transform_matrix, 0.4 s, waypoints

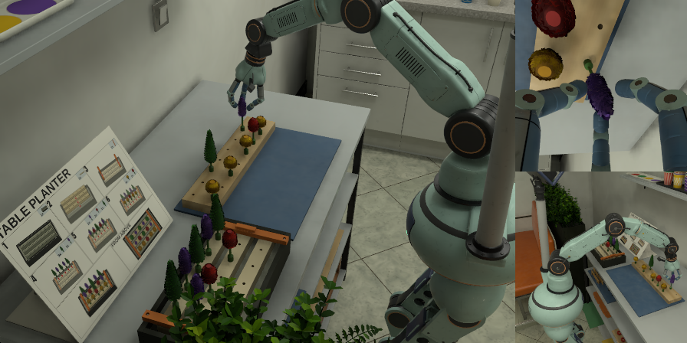R 650 -204 137, 26 -1 -96, 95 -16 26, 34, tips 0 -25 147, 22 13 147, -21 12 147. Base. Camera 80 1215 981, 28 -76 -59, -94 -34 0
matrix: 0.159 0.952 0.262 0.650 0.987 -0.162 -0.009 -0.204 0.034 0.260 -0.965 0.137; gripper: 0.034; thumb: 0.000 -0.025 0.147; index: 0.022 0.013 0.147; middle: -0.021 0.012 0.147
base: 0.000 0.000 0.000

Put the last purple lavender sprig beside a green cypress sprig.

matrix: 0.159 0.951 0.266 0.651 0.987 -0.163 -0.008 -0.204 0.036 0.264 -0.964 0.118; index: 0.022 0.012 0.146
